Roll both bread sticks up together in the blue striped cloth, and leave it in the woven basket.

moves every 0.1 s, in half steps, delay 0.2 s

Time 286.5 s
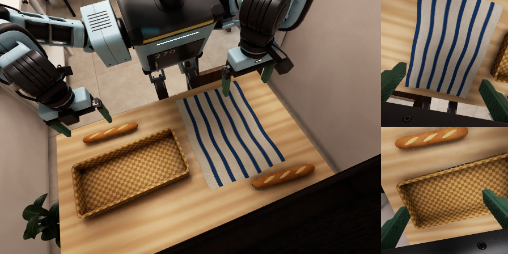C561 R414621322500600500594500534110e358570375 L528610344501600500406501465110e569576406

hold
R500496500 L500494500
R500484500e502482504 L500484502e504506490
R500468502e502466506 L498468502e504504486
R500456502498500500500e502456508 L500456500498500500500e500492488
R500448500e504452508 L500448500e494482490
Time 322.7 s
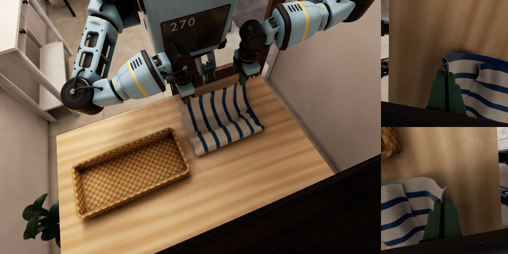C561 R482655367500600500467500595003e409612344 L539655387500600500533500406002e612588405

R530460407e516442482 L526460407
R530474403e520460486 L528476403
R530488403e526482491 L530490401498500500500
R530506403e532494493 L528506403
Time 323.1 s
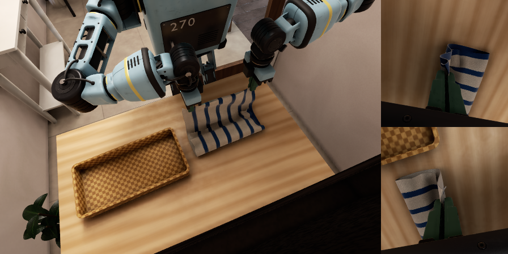C561 R487644348499600501467499595003e412600340 L544644368500600501533501406002e611581404

R532518403 L528518403
R530536407 L530536407
R528550415 L528548415
R526558427 L524556429
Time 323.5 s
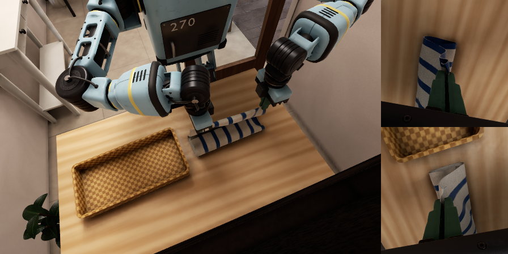C561 R494644327499600501467499594003e419598338 L551644347500600501533501406002e606582399

R521562438 L521560438
R515564454 L517562452e470528481
R513566464 L513564464e472528483
R511568470 L509566472
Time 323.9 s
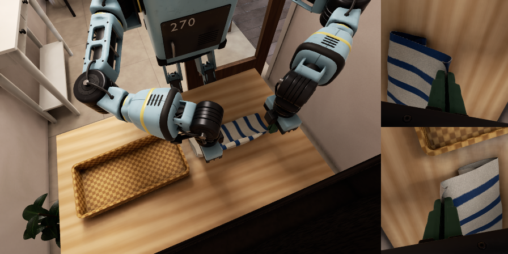C561 R500655310499600501467499594003e428602338 L556655330500600501533501406002e599589393

R509568478 L509568478498500500500
R504560488 L504560486
R502548496 L500548496
R500528500 L498526500
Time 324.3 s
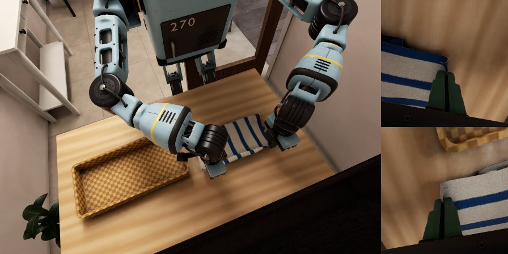C561 R502670303499600501467499594003e435607340 L559670324500600501533501406002e593596390

L500508502
hold
hold
R502500492500500500513 L502500490500500500514
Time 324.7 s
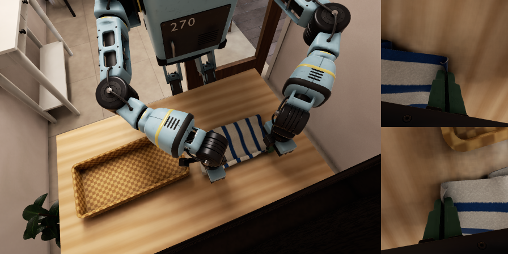C561 R502676303499600501467499594003e436611341 L559676323500600500533500406002e591599389

R506500482500500500527 L506500480500500500528
R509496476 L509496476
R509488476500500500518 L509488478500500500511
R506464488 L506464488
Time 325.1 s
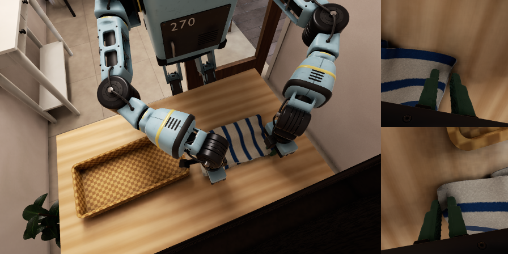C561 R503676301499600501467499594018e438610341 L559676321500600500533500406025e590600389

R504442508500500500515 L504440504500500500507
R511440536 L515430528
R521454561500500500515 L533436547500500500505
R532476579 L547452561
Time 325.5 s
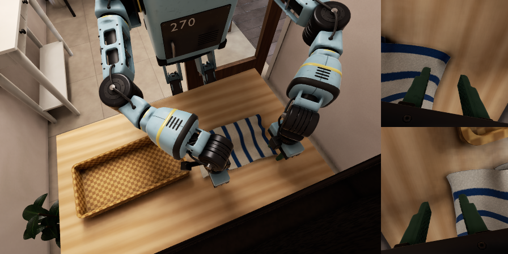C561 R504669299499600501467499594050e440607340 L561669319500600500533500406043e590596388

R536492585500500500514 L554464569500500500505
R538500587 L556470573
R536500585500500500513 L554470571502500500505
R536500585e520506504 L554470569
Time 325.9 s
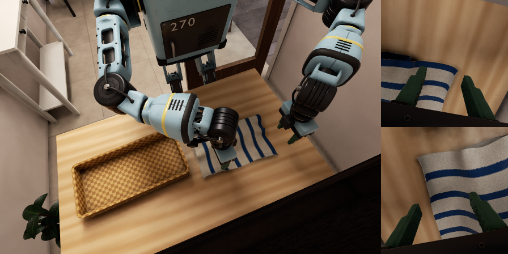C561 R511663315500600500467500594079e438607340 L570657331500600500533500406053e606589399

R534500581502500500506 L552474565
R529498563 L543478553
R519500544 L527486537e523486539
R507500522 L514494516
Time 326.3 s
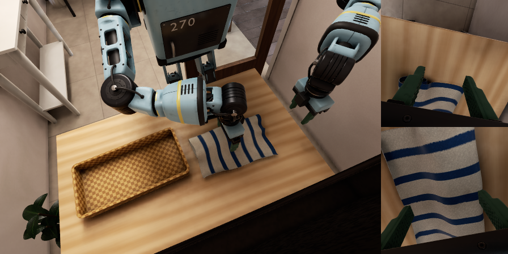C561 R518662333500600500467500594098e442609341 L582651346500600500533500406058e619585413

R502500506 L504498504
hold
hold
hold
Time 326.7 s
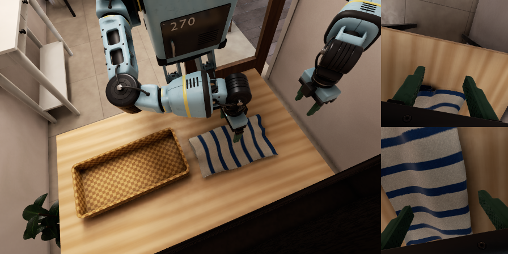C561 R521662339500600500467500594098e444610342 L586649351500600500533500406058e622584419

hold
R500530500500500500497
R500558502
R500564502498500500497
R500558500
